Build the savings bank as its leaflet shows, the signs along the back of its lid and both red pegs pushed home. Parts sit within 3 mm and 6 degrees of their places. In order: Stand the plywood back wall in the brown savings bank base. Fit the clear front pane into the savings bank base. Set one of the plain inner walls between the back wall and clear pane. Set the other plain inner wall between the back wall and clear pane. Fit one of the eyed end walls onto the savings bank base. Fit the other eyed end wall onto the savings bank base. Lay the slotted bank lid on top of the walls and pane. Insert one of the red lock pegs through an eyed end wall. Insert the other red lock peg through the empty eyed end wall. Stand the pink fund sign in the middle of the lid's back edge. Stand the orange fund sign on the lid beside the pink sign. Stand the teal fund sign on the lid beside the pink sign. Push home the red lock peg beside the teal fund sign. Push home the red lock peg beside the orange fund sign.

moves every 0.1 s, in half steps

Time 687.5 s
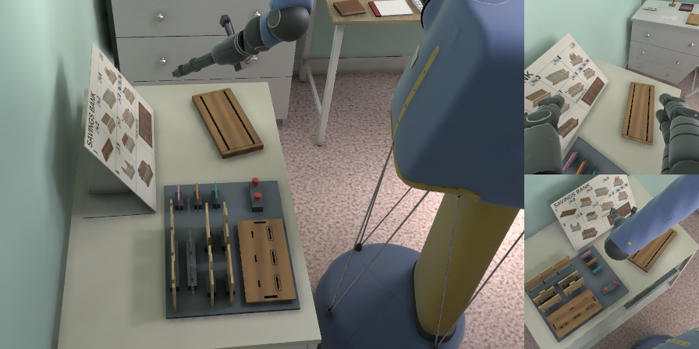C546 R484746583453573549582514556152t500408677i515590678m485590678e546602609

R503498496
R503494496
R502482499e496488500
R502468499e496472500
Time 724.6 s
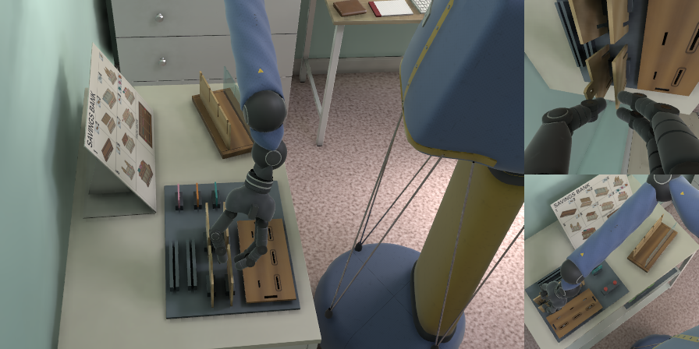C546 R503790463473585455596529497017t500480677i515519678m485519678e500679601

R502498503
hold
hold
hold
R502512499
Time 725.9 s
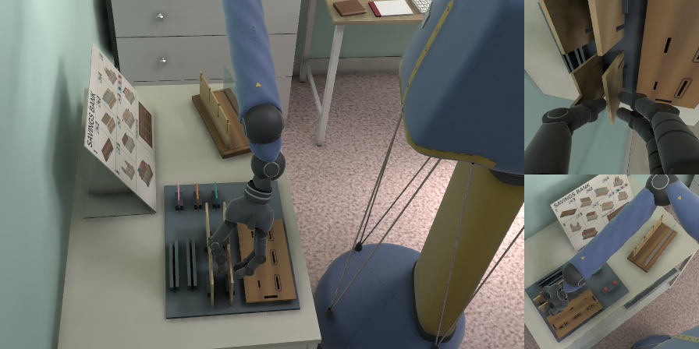C546 R503800463473585455596529497017t500480677i515519678m485519678e500684600

Rt500506500i500495500m500496500
hold
Ri500495500m500496500
Rt500506500i500494500m500495500
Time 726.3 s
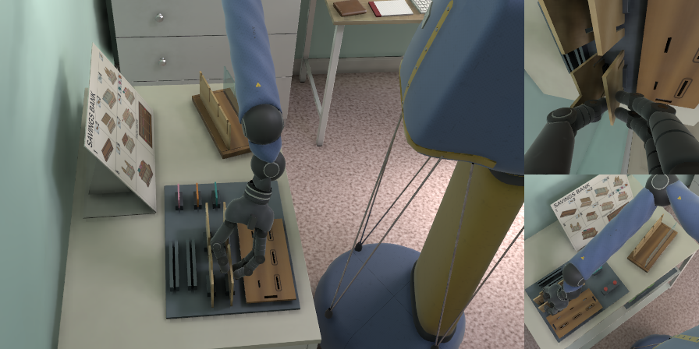C546 R503800463473585455596529497007t500486677i515515678m485516678e500684600

Rt500506500i500495500
Rt500503500i500498500m500496500
Rt500506497i500495498m500497499
Rt500517491i500486494m500488495
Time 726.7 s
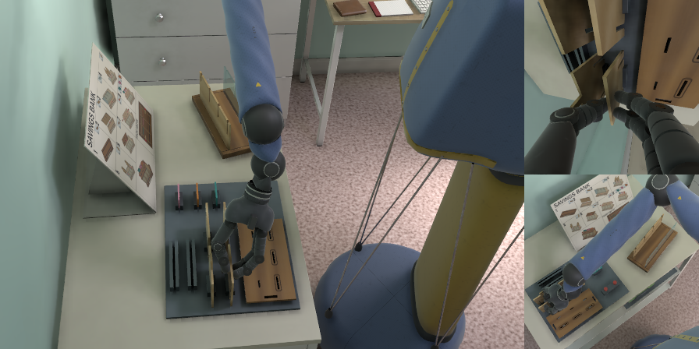C546 R503800463473585455596529497003t500488677i515513679m485513678e500684600

Rt500528484i500477489m500480490
Rt500530482i500474487m500477488
Rm500477489
hold
hold
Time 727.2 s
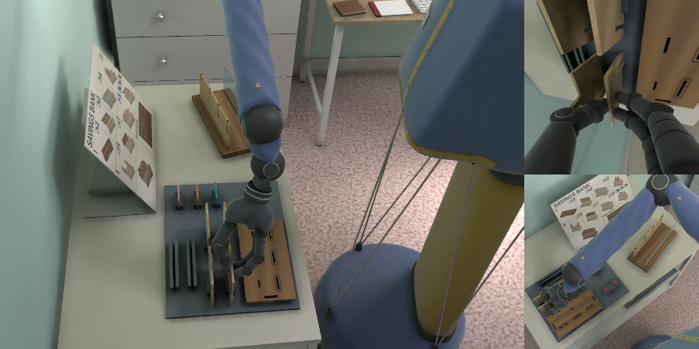C546 R504800463473585455596529497000t500490676i515512678m485512677e500685600

R500492500502498495500
R500486500504494486500
R497482499503488477500
R498478501502486471500
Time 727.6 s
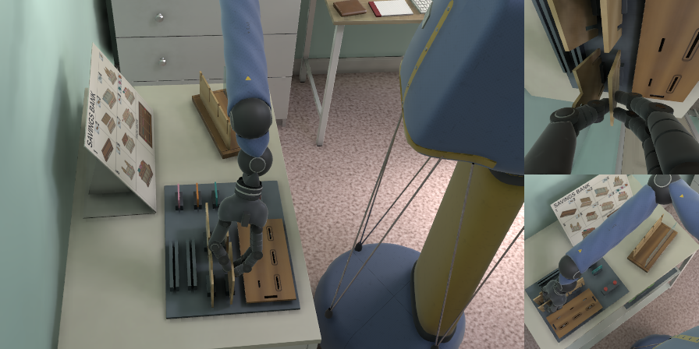C546 R503798463487588455599516504000t500491675i515512678m485512677e500684602

R500474500503484469500
R504468500504486470500t500527485
R514458504503490477500
R523450512501498486500e496478518
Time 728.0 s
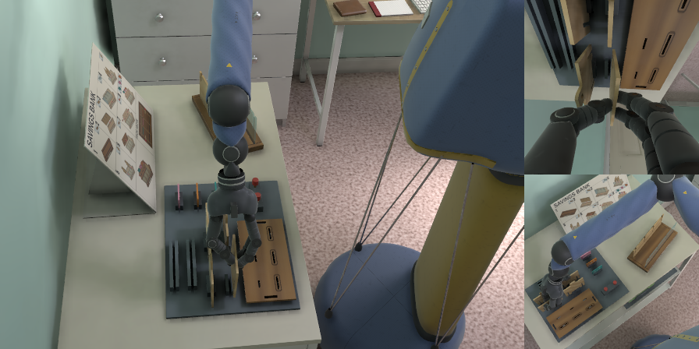C546 R505790464508590457599497512000t500492675i515512678m485513678e500682605

R530448529499510494500e496478541
R536448548496522497500e494482563
R534454568496530497500e496490583
R527464581496532497500e498500595
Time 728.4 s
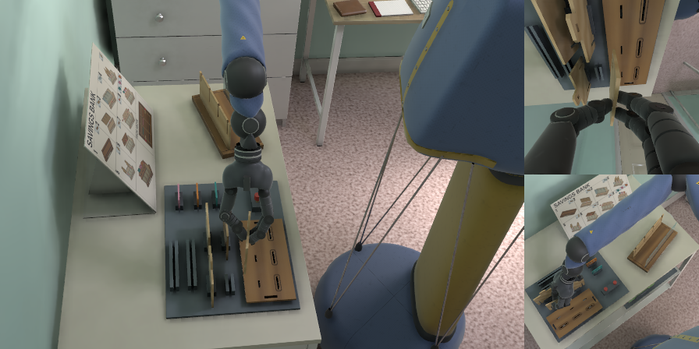C546 R512780476501589454600495494000t500492675i515512678m485513678e499678617

R518468589496530500500t500525486i500474487m500476488e501496600
R512470594496528500500e506492604
R505474598496528497500e510492607
R499474599496526497500
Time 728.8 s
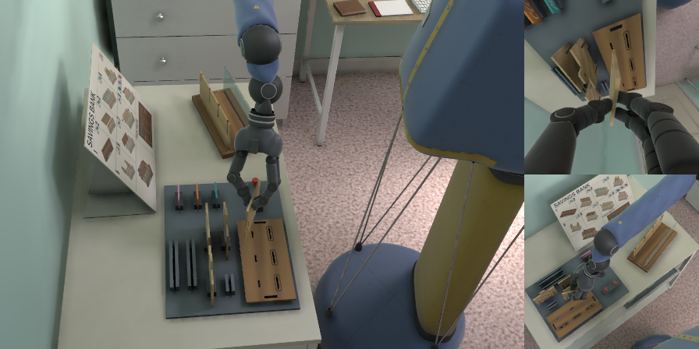C546 R513774497491587451596494473000t500492675i515512678m485513678e500676640

R495478601499524498500
R491478602499524498500
R488480601499522498500e529484605
R485482600501522497500
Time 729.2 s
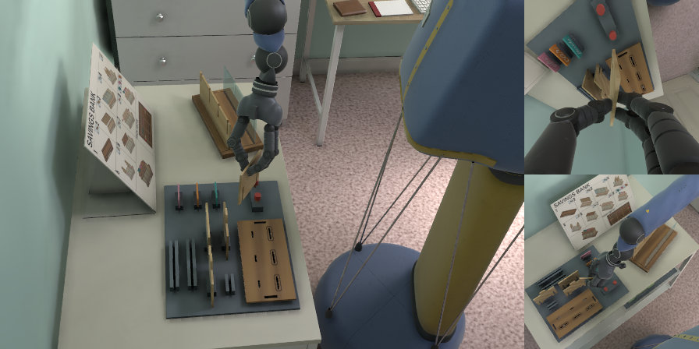C546 R510769520483586451590493457000t500492675i515512678m485513678e506673663

R485484600501522497500
R482484599501522497500
R481484600502522499500e544484595
R481486600503524498500e548478590
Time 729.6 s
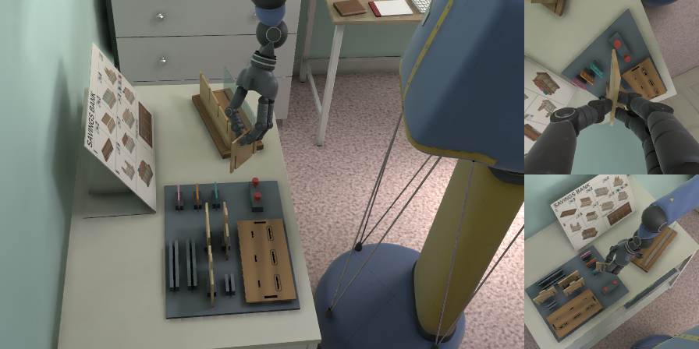C546 R506766543477586455581491442000t500492675i515512678m485513678e515670684

R482488599503524498500e551480586
R482490599503522498500t500524487m500475487e554488587
R478486600503524498500e557486585
R482494599503526498500e558492578
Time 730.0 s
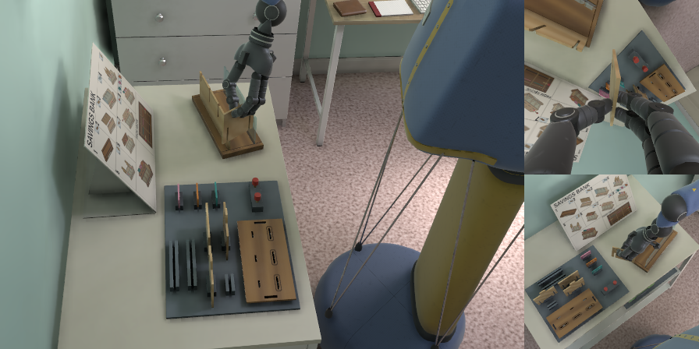C546 R502765565471587461569491428000t500492675i515512678m485513678e526666702

R485498600503526498500e559494572
R484494598506528499500e556490567
R486500597506530499500e555490561
R488504594506530499500
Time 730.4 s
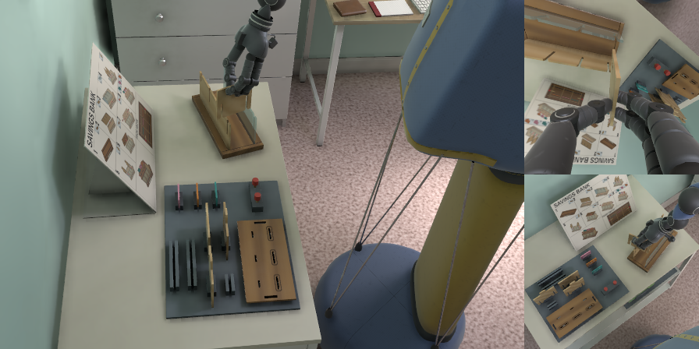C546 R498765588464588470552492415000t500492675i515512678m485513678e538664716

R493508589506526499500
R496512578504520500500
R497514557504512500500i500473486
R500512532e523508521
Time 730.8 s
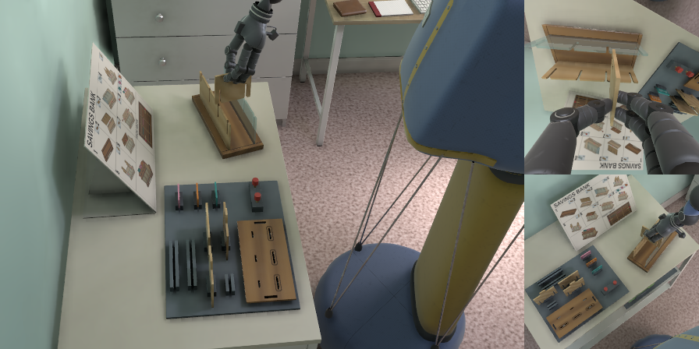C546 R497768603461589477541494409000t500492675i515512678m485513678e548666726

R501508513e514504513
R501504506
hold
hold
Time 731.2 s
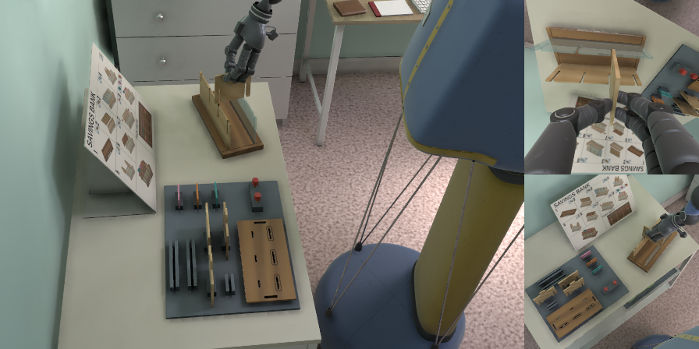C546 R497769605461589477541495409000t500492675i515512678m485513678e550666727

hold
Rt500523488
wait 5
R503496496
hold
hold
R503498496
hold
Rm500474486
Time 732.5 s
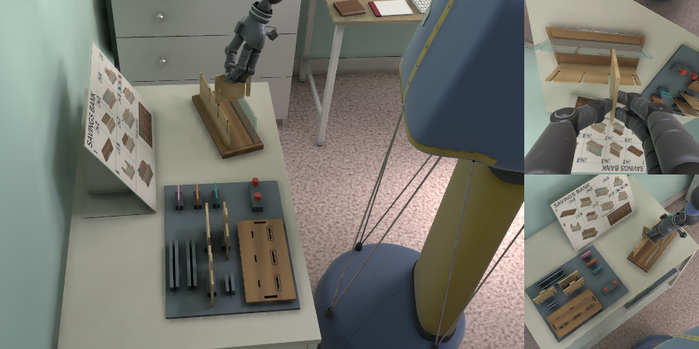C546 R497769605461589477541495409000t500491675i515512678m485513678e549666727

R500506500500502500500
R498516501
R500526500500502500500
R502534499
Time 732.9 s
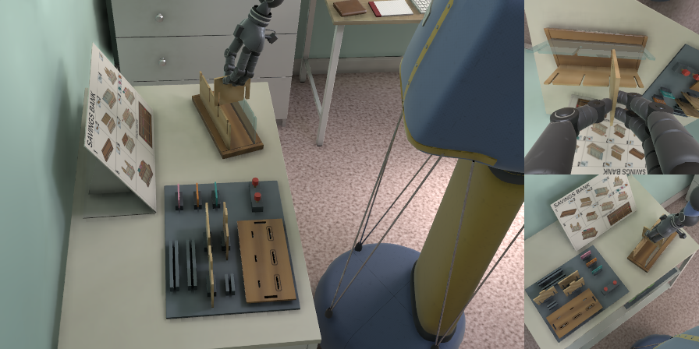C546 R496773605461589478540494408000t500491675i515512678m485512677e549669727

R503542498
R503544496e505532504
R501536497e503524505
R501524497t500522489i500472485
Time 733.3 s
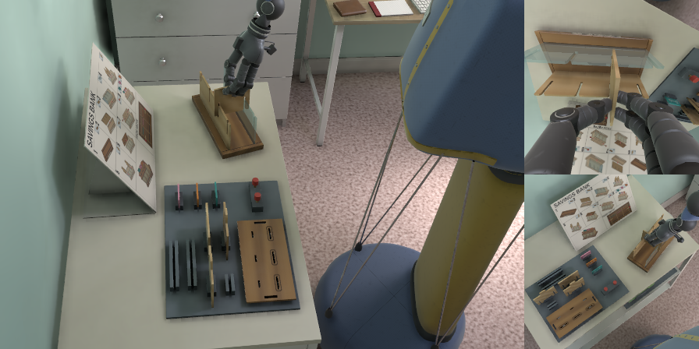C546 R496782605461589478540494408000t500491675i515512678m485512677e548675727

R503520498
R503520498
R503528498
R501534497
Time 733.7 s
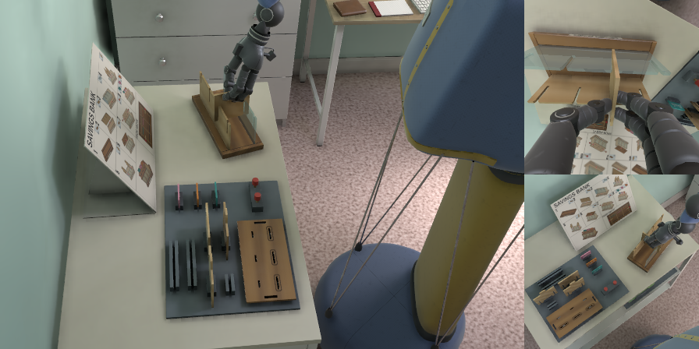C546 R497788605461589478540495408000t500491675i515512678m485512677e548679727

R501538497
R501534497
R503524496
R503514498e507512505
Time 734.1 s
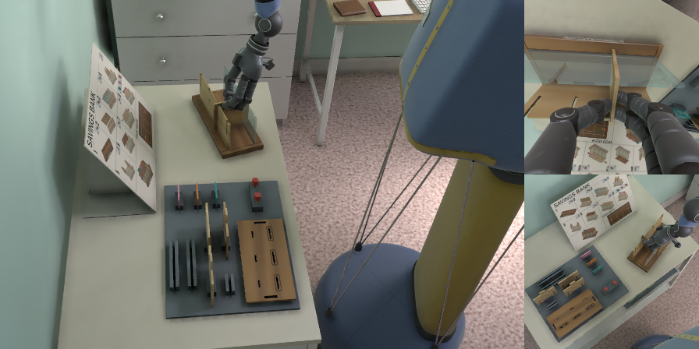C546 R496795605461590478540495408000t500491675i515512678m485512677e549685726

R503508498e507504508
hold
hold
hold
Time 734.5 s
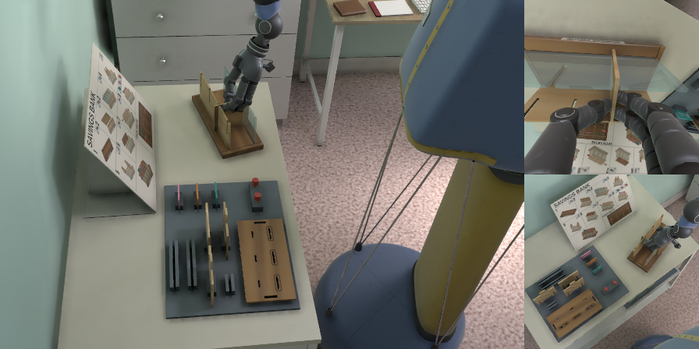C546 R496797605461589478540494408000t500491675i515512678m485512677e549685727

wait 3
Rt500511495i500485493m500486493
Rt500499500i500499500m500499500
Rt500498500i500501500m500501500
R501500497500500500500t500498500i500503500m500503500
Rt500497500i500504500m500504500
Rt500497500i500504500m500504500
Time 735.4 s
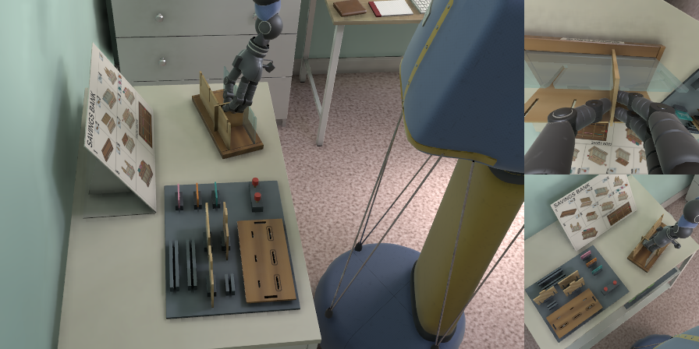C546 R496797605461589478540494408005t500488676i515515678m485515678e549685727

Rm500502500
Rt500496500
hold
Rt500497501
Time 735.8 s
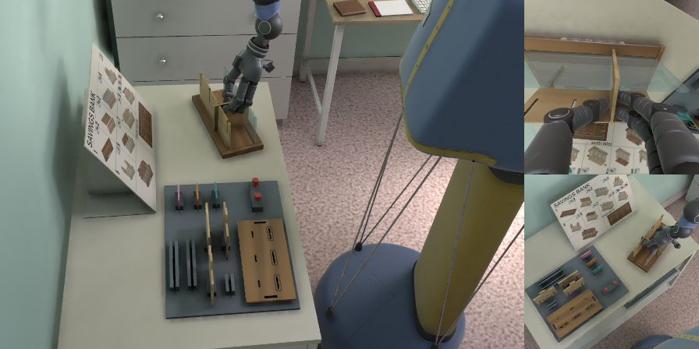C546 R496797605461589478540494408012t500482676i515517678m485517678e549685727

Rt500498501
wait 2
R503478498t500499500
R503460498t500498500i500502499m500502500
R502456495
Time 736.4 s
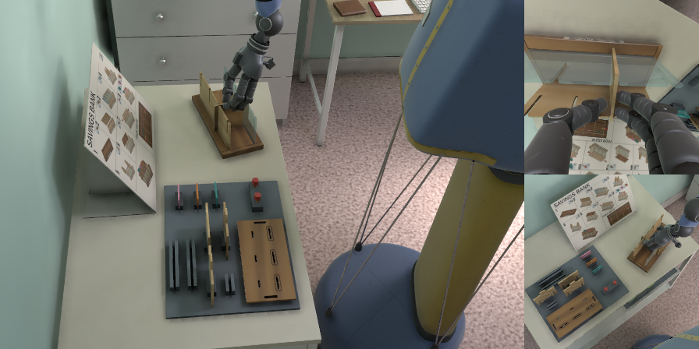C546 R497793605461589477540494408014t500481677i515518678m485517678e549683727

R500462491499502498500
R498466480494506497500i500501500
R498470469489512492500e493486495
R496474456483520486500e485488486
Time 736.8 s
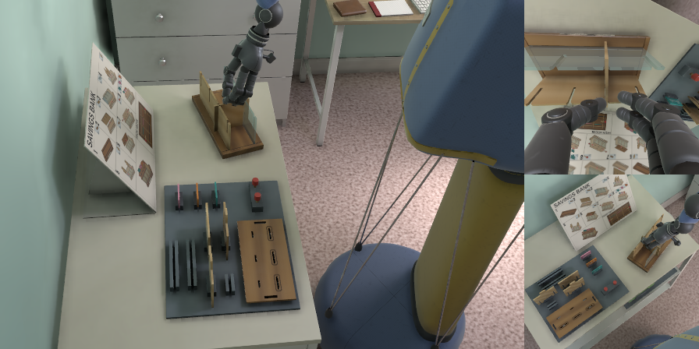C546 R496786602463589475535489407017t500480677i515519678m485519678e547679726

R493474442479528480500
R490474430475532475500
R489474419474534474500
R487478411473534472500e465510462
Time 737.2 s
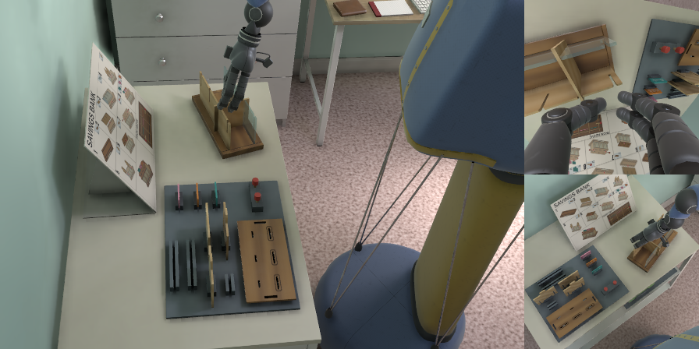C546 R494781587471590467509468406017t500480677i515519678m485519678e540679719

R485482405474534471500e459512456
R482484402477534472500e456516451
R480486399481532470500
R483494397484530468500
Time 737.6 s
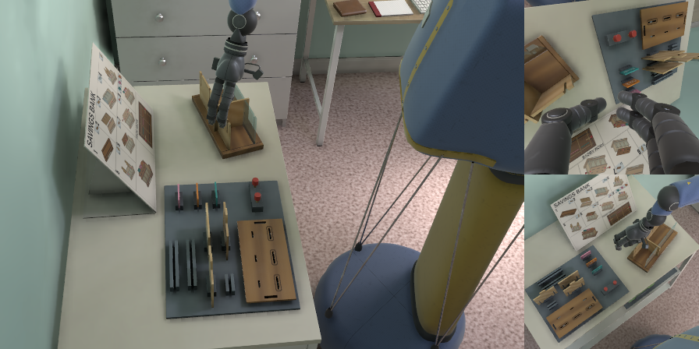C546 R490778566482589457477454414017t500480677i515519678m485519678e529681706

R481492396487530468500
R483498397489530467500e450524420
R485500396492530465500e451524413
R485502396496530464500e451524404
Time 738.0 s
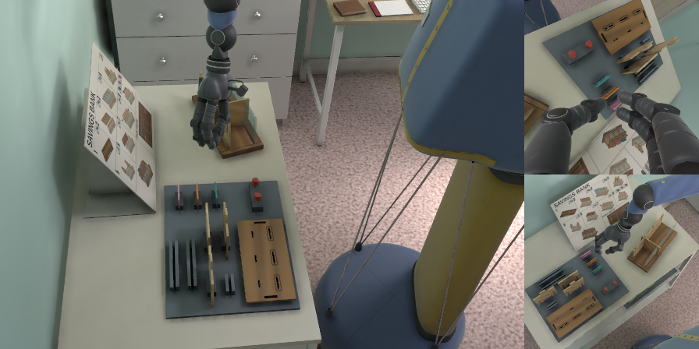C546 R486778544495588453447457427017t500480677i515519678m485519678e517685688

R488508397499532462500e454524402
R490508397503532461500e456526394
R494508400508532461500e461526389
R497512405511532459500e466530382
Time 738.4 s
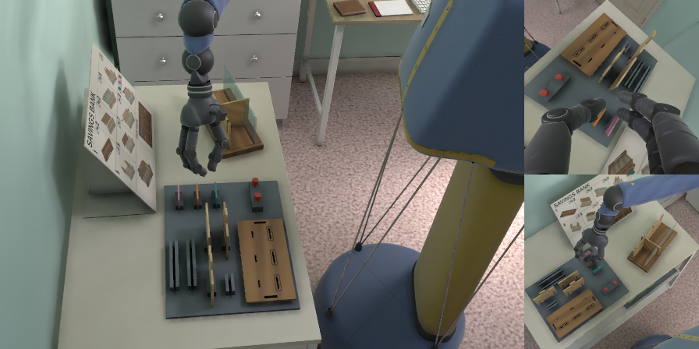C546 R484780522510588454421479442017t500480677i515519678m485519678e507690664

R500514410513532458500e472530380
R504518417516532459500e480528387
R508520424517532461500e485524396
R509518435515528466500e490526405
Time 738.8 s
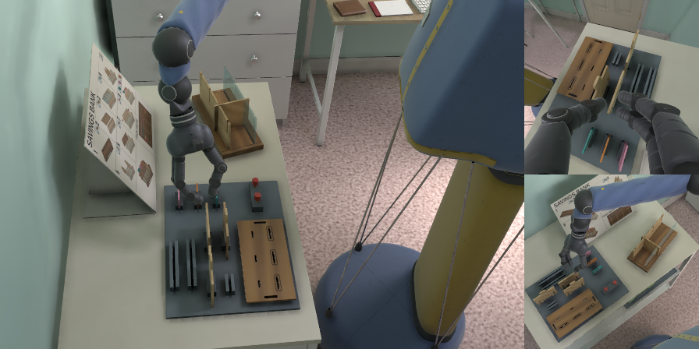C546 R485784504528587459408513463017t500480677i515519678m485519678e502696639

R509518447513522474500e494520421
R509520463510514485500e498520439
R510522476506506494500e499516462
R506514485503502498500
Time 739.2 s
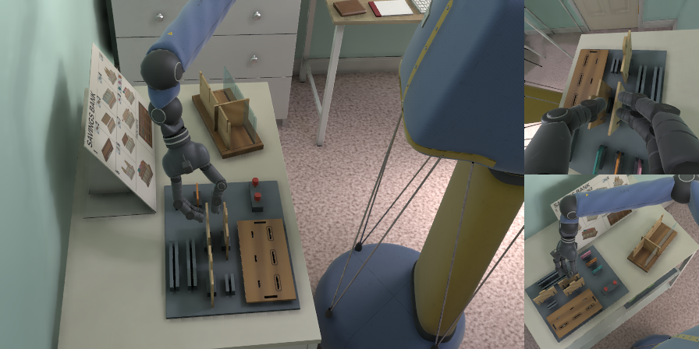C546 R486789496536585462407528475017t500480677i515519678m485519678e501700626

R503508494
R503502496
hold
hold
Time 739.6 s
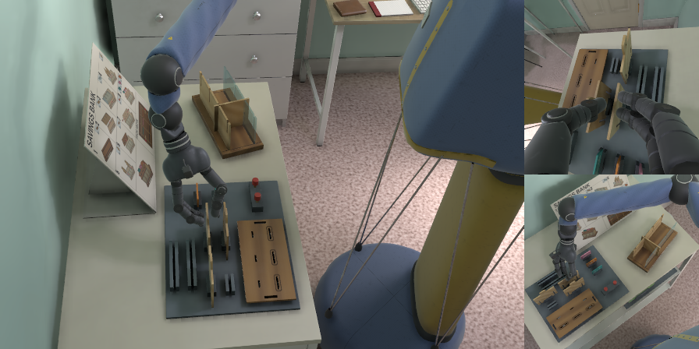C546 R486790495536585463407528475017t500480677i515519678m485519678e501701625

hold
hold
R502512499
R503524498
R503532498
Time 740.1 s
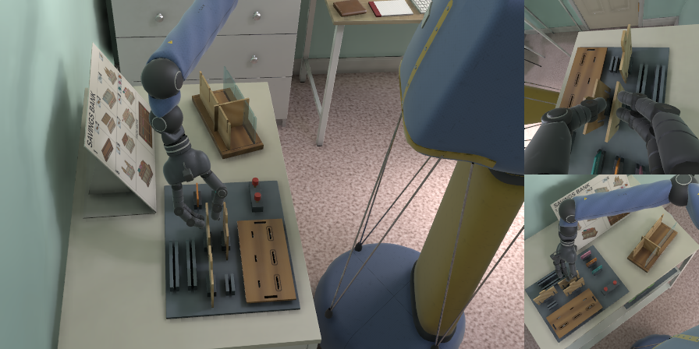C546 R487794495536585463407528475017t500480677i515519678m485519678e501702625

R503534498
R503530498
R503520498
hold
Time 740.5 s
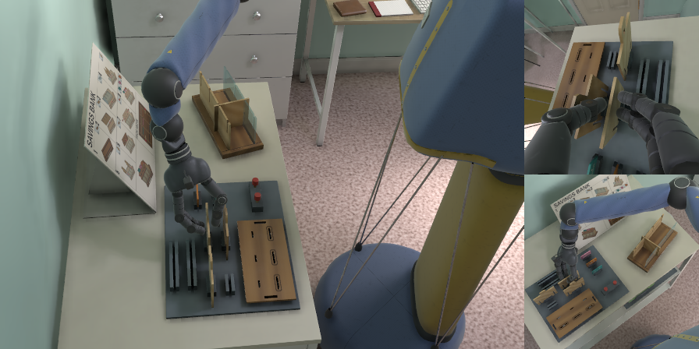C546 R487800495536585463407528475017t500480677i515519678m485519678e502706624

R501500497
R501498497t500504500i500497500m500496500
Rt500505500i500496500
Rt500505500m500496500
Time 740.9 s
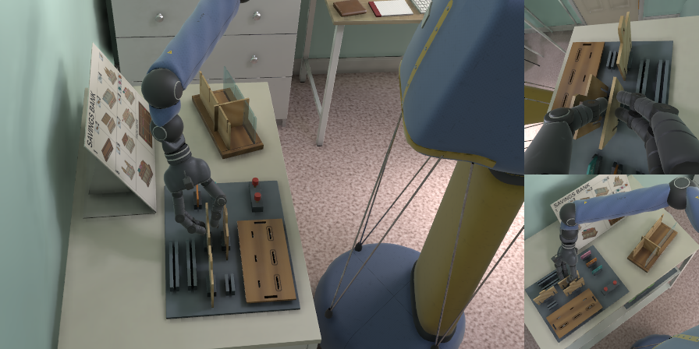C546 R487800495536585463407528475010t500483677i515517678m485516678e502706624

Rt500505500i500496500m500495500
Rt500505500i500496500
Rt500505500i500496500m500495500
Rt500500499i500496500m500501500
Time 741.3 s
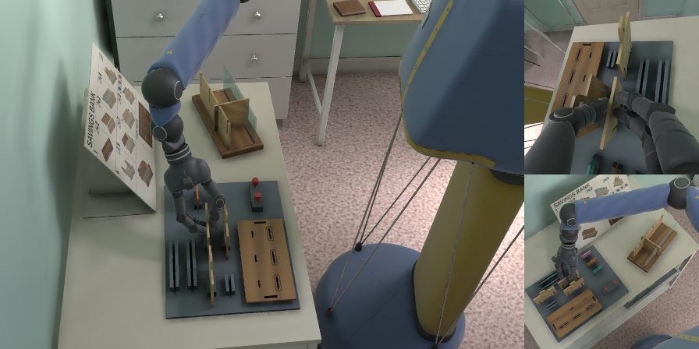C546 R487800495536585463407528475004t500487677i515514678m485513678e502706624

Rt500506497i500496498m500495498
Rt500518491i500488494m500487494
Rt500528485i500481491m500478490
Rt500529483i500478489m500477488
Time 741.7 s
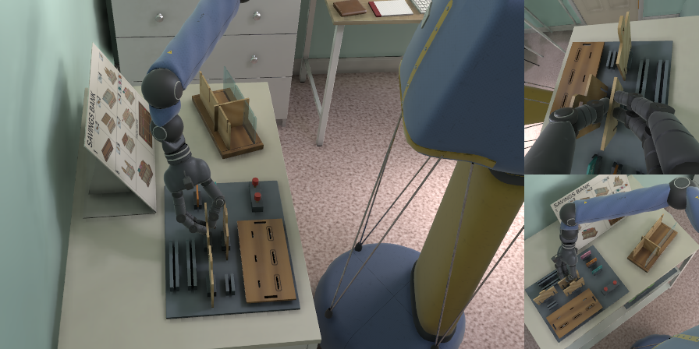C546 R486800495536585463407528475000t500489676i515512677m485512678e502706624

Rm500476489
hold
Rt500527484m500477489
hold
R503496498500500500500
R504492500498504505500
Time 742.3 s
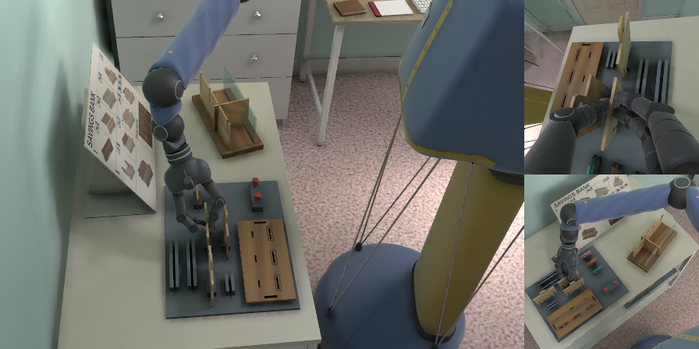C546 R487800495535586462407527476000t500490675i515512677m485512677e502706624

R504486500499508514500
R504482503498510522500
R505478502497514527500
R504474500496516530500e503492546
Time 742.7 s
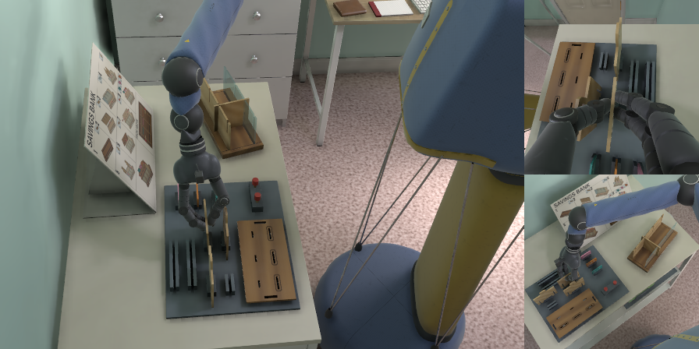C546 R487796495515590458402510484000t500491675i515512677m485512677e503706633

R502472499496514530500e502486540
R497474499497510523500
R497480499497504515500t500524487i500477489m500476488
R495482503499492514500
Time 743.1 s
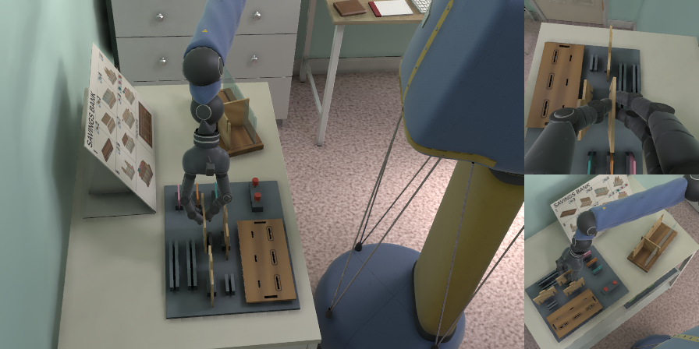C546 R486791495499590456401493489000t500491674i515512677m485512678e503703639

R495484512502482515500
R495482519502470520500
R495482524504462523500
R496482525503456526500e497458520
